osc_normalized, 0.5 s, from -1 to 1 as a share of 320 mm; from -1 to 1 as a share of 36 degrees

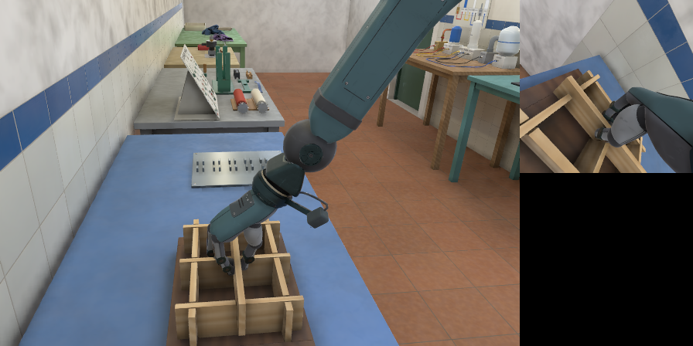R 243 625 94, 18 -5 -98, 4 100 -5, 5, tips 15 35 124, 21 56 126, 4 54 125. Base. Camera -302 720 507, 89 -21 -41, -23 -97 2

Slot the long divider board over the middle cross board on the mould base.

[0.000, -0.001, -0.046, 0.000, 0.000, 0.000, 1.00, 0.005, -0.003, 0.000, 0.000, 0.000, 0.000, 0.000, 0.000, 0.000, 0.000, 0.000, 0.000]
